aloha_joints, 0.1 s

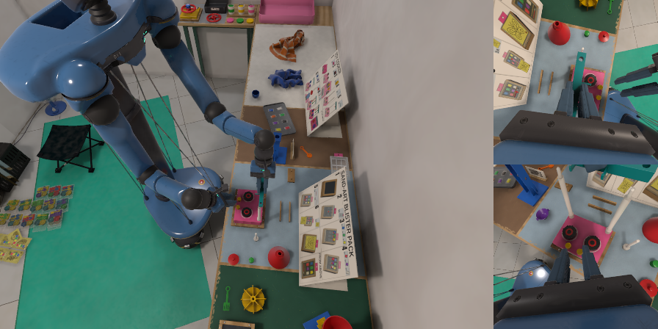R joints 17 3 116 38 -99 125, 514 -196 152, 40 51 -76, 78 -62 0, 26. L joints -27 45 69 18 -96 137, 632 -137 219, 11 -41 -90, -97 -26 -1, 15. Torso joints 694. Base. Camera 779 -629 1191, -21 50 -84, 94 35 -3
[-0.479, 0.779, 1.212, 0.310, -1.674, 2.389, 0.16, 0.296, 0.059, 2.017, 0.669, -1.729, 2.174, 0.28, 0.694, 0.000, 0.000, 0.000]

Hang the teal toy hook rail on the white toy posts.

[-0.487, 0.759, 1.220, 0.306, -1.660, 2.391, 0.00, 0.295, 0.061, 2.015, 0.669, -1.728, 2.174, 0.28, 0.694, 0.000, 0.000, 0.000]
